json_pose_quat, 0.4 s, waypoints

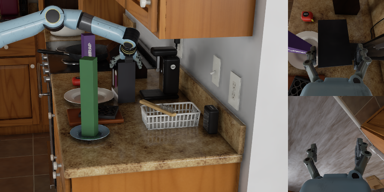R 515 -241 762, 0 0 -100, 0 100 0, 104. L 410 773 1076, -47 52 -71, 73 68 2, 104. Camera 1584 -949 1676, -50 80 -34, 85 53 2
{"right": {"position": [0.515, -0.241, 0.762], "rotation": [0.000, 0.000, -1.000, 0.000], "gripper": 0.104}, "left": {"position": [0.410, 0.773, 1.076], "rotation": [0.343, -0.366, -0.850, -0.161], "gripper": 0.104}}

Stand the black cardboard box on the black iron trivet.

{"left": {"position": [0.391, 0.793, 1.077], "rotation": [0.350, -0.362, -0.850, -0.153]}}
